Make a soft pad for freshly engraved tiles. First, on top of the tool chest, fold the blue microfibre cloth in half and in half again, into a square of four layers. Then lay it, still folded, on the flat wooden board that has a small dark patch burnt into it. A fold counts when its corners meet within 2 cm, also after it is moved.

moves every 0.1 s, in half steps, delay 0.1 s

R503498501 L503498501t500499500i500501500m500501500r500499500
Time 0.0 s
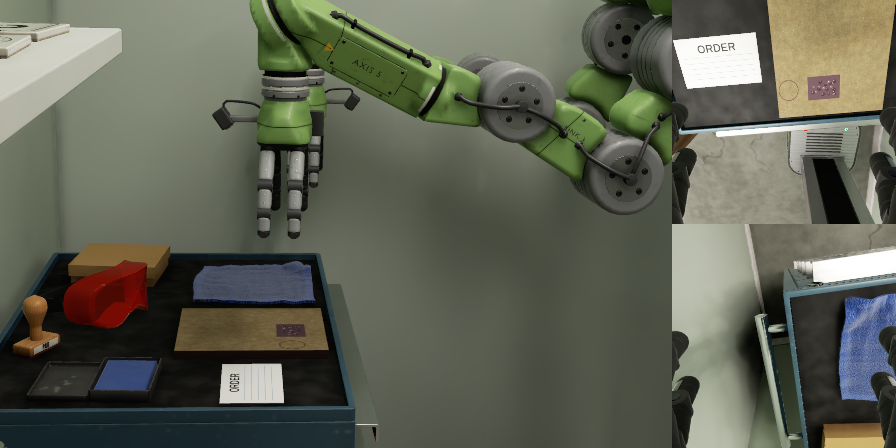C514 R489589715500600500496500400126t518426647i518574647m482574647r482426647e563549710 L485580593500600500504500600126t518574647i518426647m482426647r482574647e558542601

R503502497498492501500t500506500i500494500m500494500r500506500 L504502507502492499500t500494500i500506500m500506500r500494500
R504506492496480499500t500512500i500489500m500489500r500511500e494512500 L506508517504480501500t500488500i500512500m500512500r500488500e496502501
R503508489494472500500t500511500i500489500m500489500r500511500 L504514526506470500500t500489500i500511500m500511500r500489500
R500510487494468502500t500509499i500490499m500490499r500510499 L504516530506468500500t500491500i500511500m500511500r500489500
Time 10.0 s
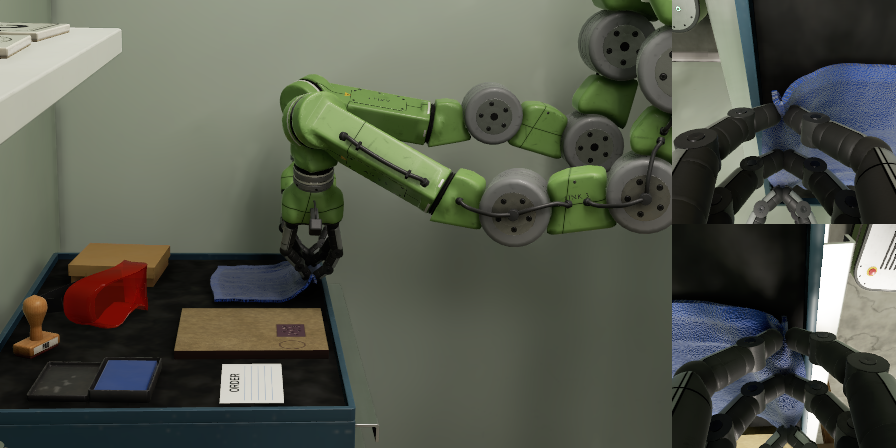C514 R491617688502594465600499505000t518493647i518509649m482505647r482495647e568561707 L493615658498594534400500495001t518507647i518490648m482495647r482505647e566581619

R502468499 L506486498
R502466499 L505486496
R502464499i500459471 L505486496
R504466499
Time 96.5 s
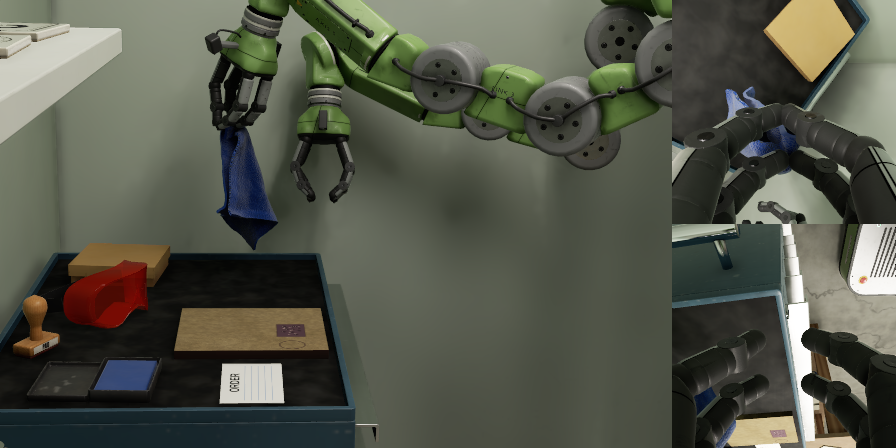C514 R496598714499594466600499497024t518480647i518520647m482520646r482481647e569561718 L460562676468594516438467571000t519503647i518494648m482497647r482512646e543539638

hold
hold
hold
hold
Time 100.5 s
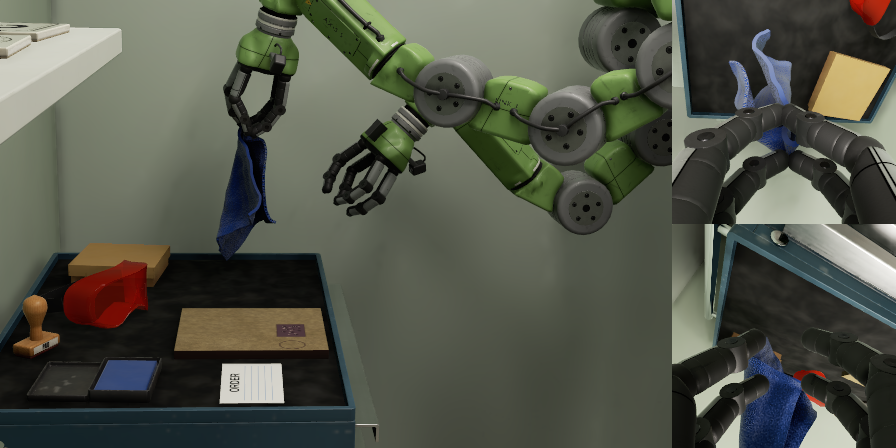C514 R505595692432573490543529414024t518480647i518520647m482520646r482481647e606598705 L468563673475596514406479474000t519503647i518494648m482497647r482511646e544544638

R498504469484524520500 L512498498508468493500
R496504470484524522500 L512498498508468493500
R497504472482522523500e515510501 L512498498506470494500m500532476r500469480e504494499
R497504472482520523500e529512505 L512498498506470494500e508488497
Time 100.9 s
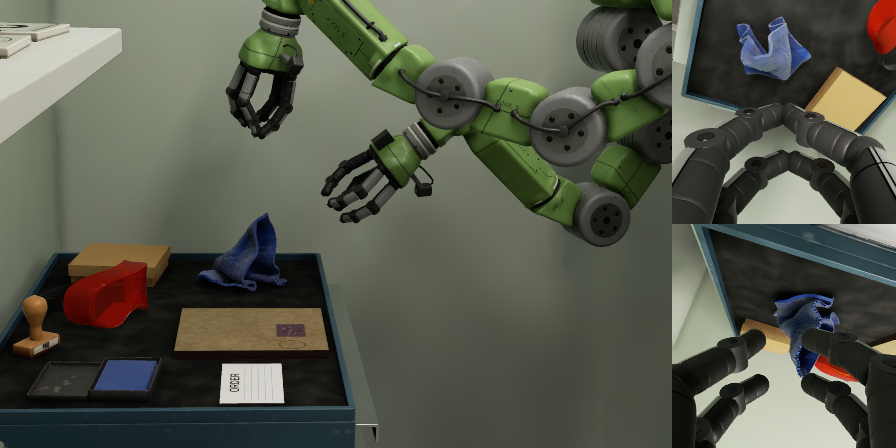C514 R503596686420560496522523405024t518480647i518520647m482520646r482481647e613603704 L470563673477596513414486451000t519503647i518494648m482499645r482509645e544545638

R497504472480520523500e527512506 L513500500506468494500e506490498
R498504473480518523500e514506504 L511498501506468494500t500489493i500519489m500513492r500487494e504492501
R496504476480518523500e509504503 L511498501506468494500t500494496i500512493m500507496r500494497e504492499
R495504478478516524500e508502504 L508498499506470494500t500497497i500507495m500502498r500499499e504490499
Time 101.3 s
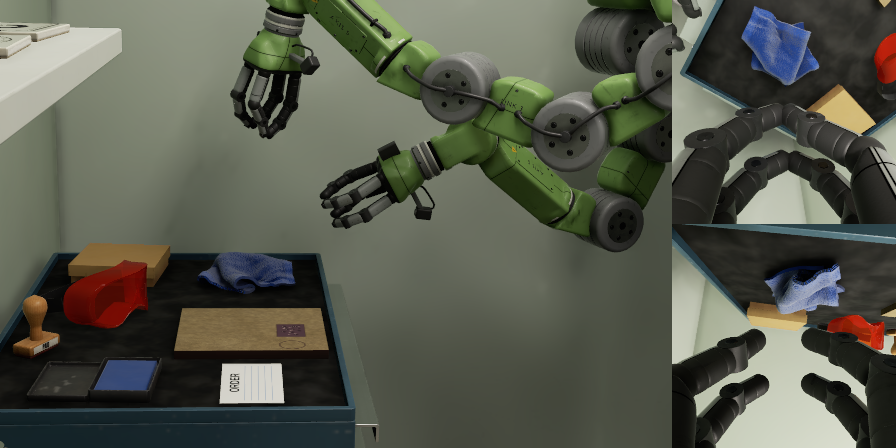C514 R502597680411546501505512401024t518480647i518520647m482520646r482481647e619606706 L472563673478597513427493432000t519504647i518494648m482498646r482509645e546543638

R498504480478512522500e510502505 L508498499506472494500t500498498i500505497m500501499r500500499e502490499
R500502487486508515500e508500506 L506498500505482496500i500505497e500494500
Lr500499500
Lt500498499
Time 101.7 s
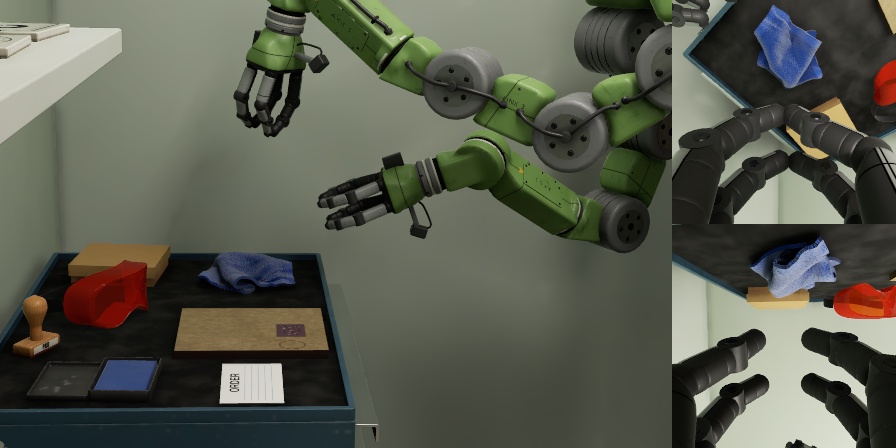C514 R500597677406535504496500400024t518480647i518520647m482520646r482481647e622607707 L473563673480597513440498420000t519506646i518493647m482497646r482511645e547541638

Li500505498
R500498500501498497500t500498500i500501500m500501500r500498500e500488500 L503500495498502501500i500504498
R492500496503498489500 L500506481498516501500t500503499i500499499m500497500r500501500
R485504492505496477500i500501500m500501500 L499512465500530500500t500512500i500489500m500487501r500507501
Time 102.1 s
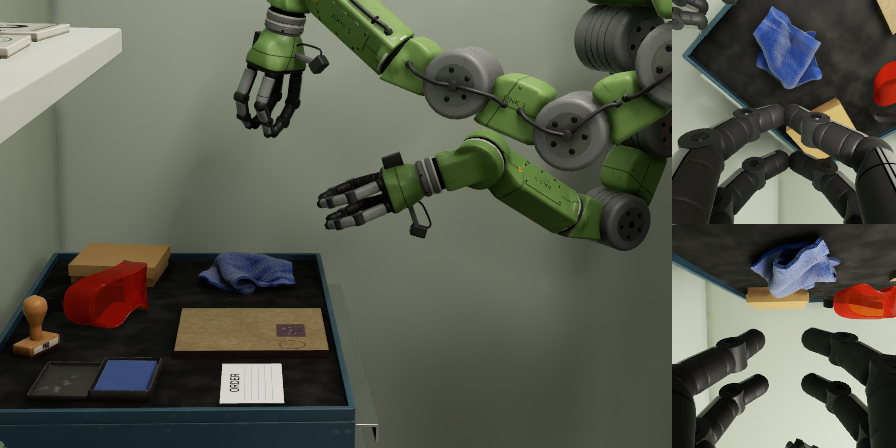C514 R500597677407536503497500400025t518479647i518520647m482521646r482480647e622606708 L473563673480597513438497422000t519506646i518493647m482497646r482511645e547541638

R478506490505494471500 L496522451500536500500t500517500i500483500m500481501r500511501
R473504488505492471500 L494524443501538502500m500484501
R472506486505492471500 L494528439501538502500
R473508488504492469500 L498532437499536503500t500501500i500497500
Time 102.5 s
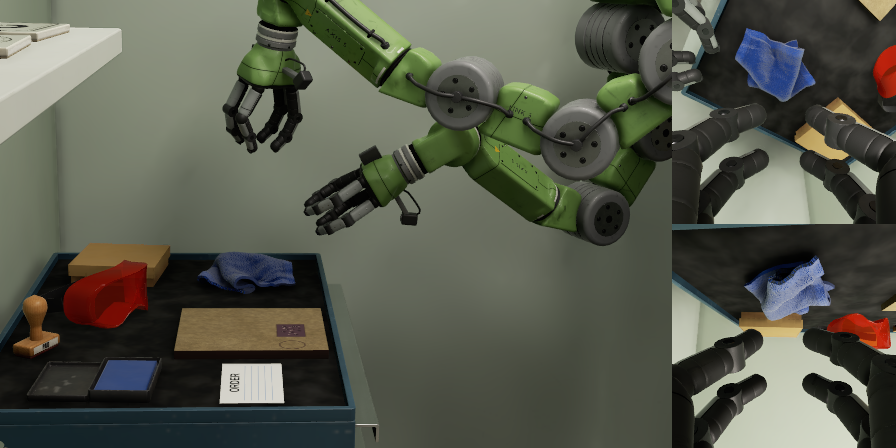C514 R495599675416554501502504400027t518478647i518521647m482521646r482479647e612602703 L472568662483597518419497441029t519523646i518478647m482480647r482521646e547544631

R472510490504492469500 L499540439499536503500m500499500
R472512490503490472500 L500546443501538502500i500501500
R472514490503490472500 L501550445501538502500
R472516492503490472500 L501556447501536504500t500499501
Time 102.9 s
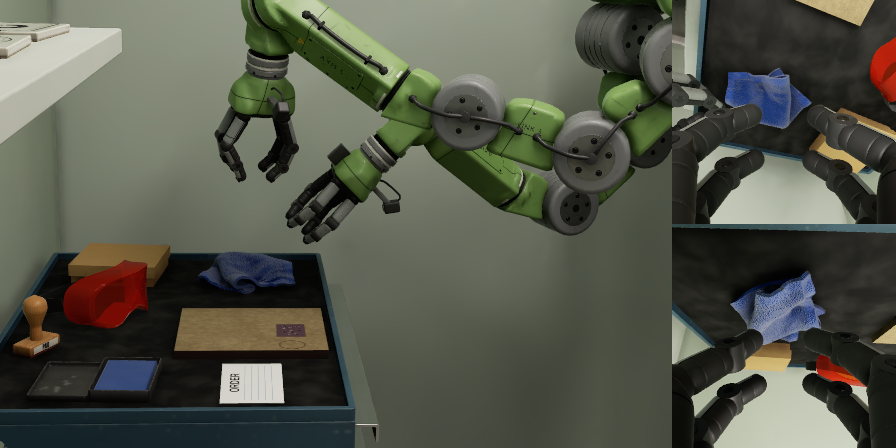C514 R488603673430572497510506401027t518478647i518521647m482521646r482479647e597597698 L471577650487597522406495466030t519523646i518477647m482478647r482522647e547549622

R470516493503490472500 L501560451502536506500
R473516494501490470500 L503560457502536506500t500499500i500501500m500501500r500499500
R475514496501490470500 L504556463502536506500
R477514495501488472500 L506554466502536506500
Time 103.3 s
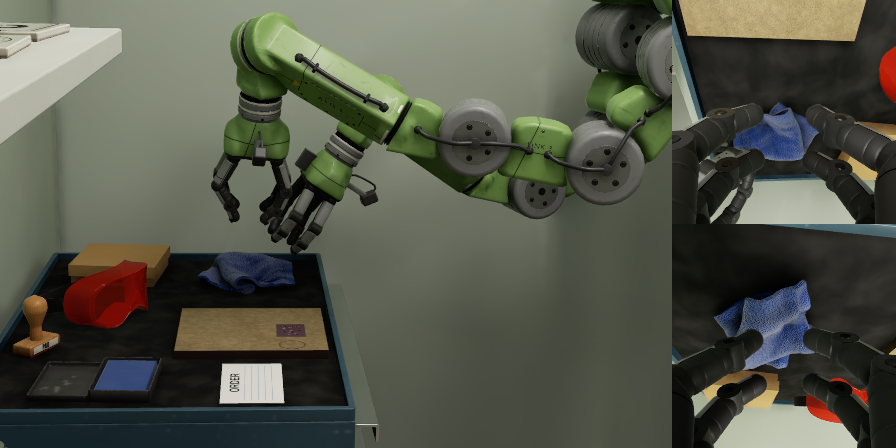C514 R482607671448585494519504402027t518478647i518521647m482521646r482479647e583589695 L471591639490596527401492493028t519522647i518478647m482478647r482522647e549557615

R480514496499488473500 L506550468502536506500
R485512499500490475500 L506540475502534506500
R494506500499494485500 L506522485501520504500
R500500500
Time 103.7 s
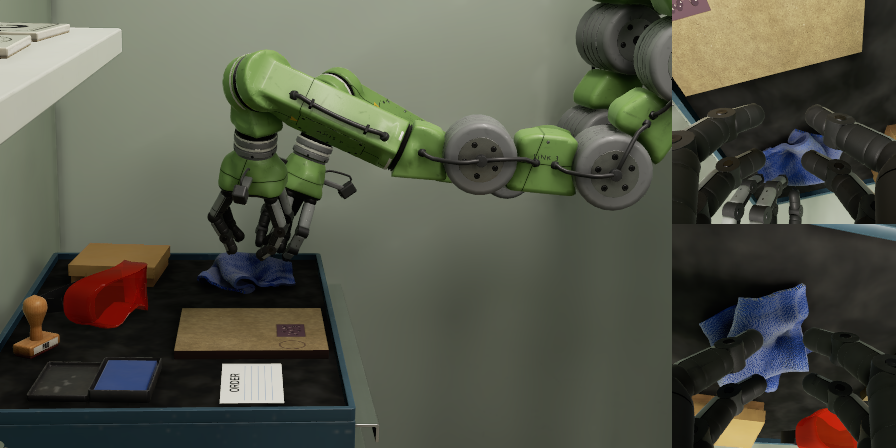C514 R478611670466594491527500404027t518478647i518521647m482521646r482479647e570581693 L471601633494595531402488518028t519522646i518478647m482479647r482521646e550561611

R504498501500500500500 L504498501500500500500
R504496501500500500500 L505496503500500500500
R503498501
hold
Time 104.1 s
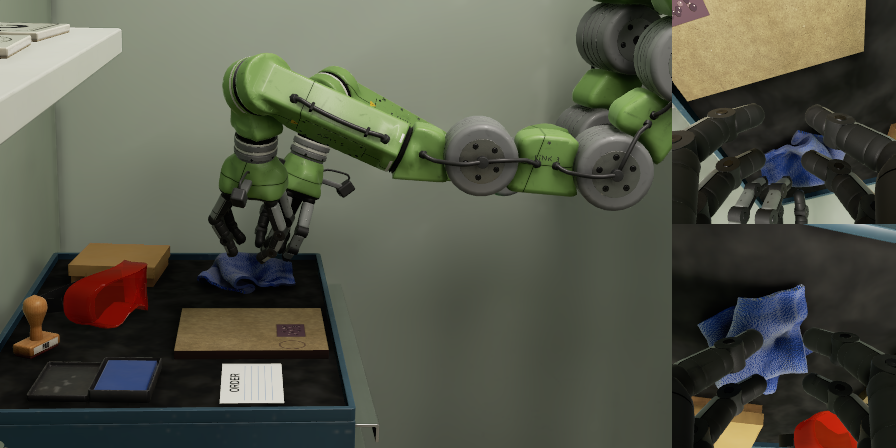C514 R478610670467594490527500404027t518478647i518521647m482521646r482479647e569580693 L472601633494595531403488519028t519522646i518478647m482479647r482521646e550562610

hold
R503500501
R503500503 L503498503
L503498503
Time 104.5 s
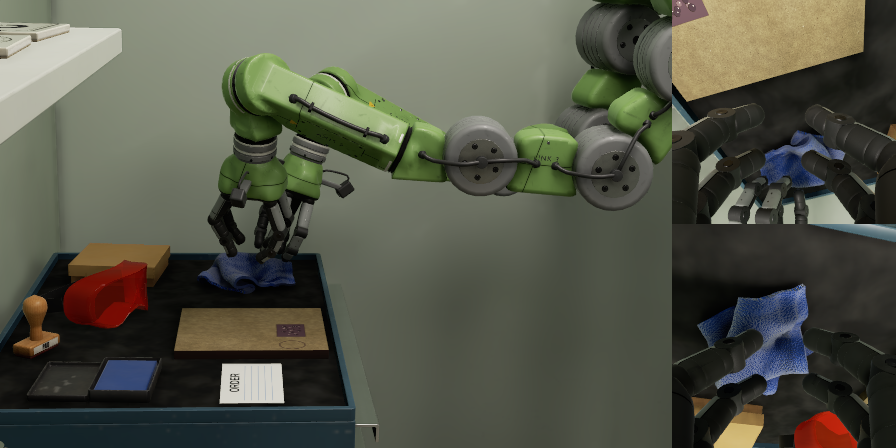C514 R478611670467594490527500404027t518478647i518521647m482521646r482479647e569580693 L472601633494595531403488519028t519522646i518478647m482479647r482521646e550562610

hold
hold
R501514502
R501530502
